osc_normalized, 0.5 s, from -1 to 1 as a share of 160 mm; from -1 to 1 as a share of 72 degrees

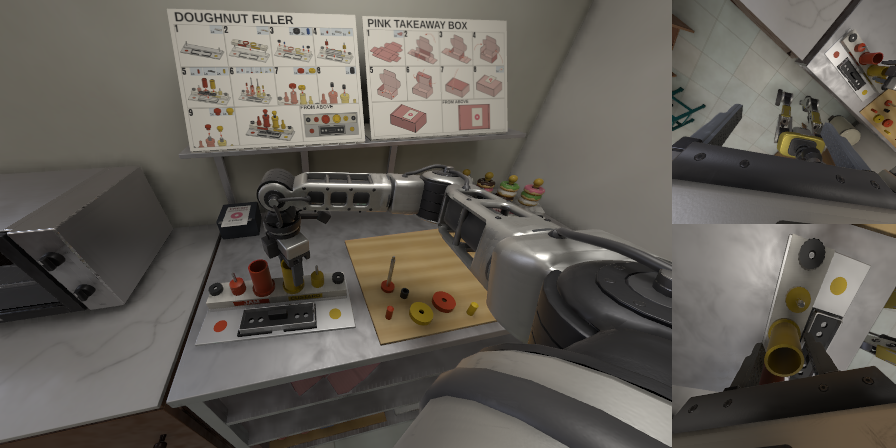R 452 -187 95, 1 0 -100, -100 1 -1, 54. L 330 200 468, 0 0 -100, 0 -100 0, 110. Base. Head -38 36. Camera 110 -53 486, 64 -49 -59, -61 -79 0

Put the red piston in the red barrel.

[-0.006, -0.010, 0.237, 0.000, -0.001, 0.021, 0.02, 0.000, 0.000, 0.000, 0.000, 0.000, 0.000, -1.00, 0.000, 0.000, 0.000, 0.000, 0.000]
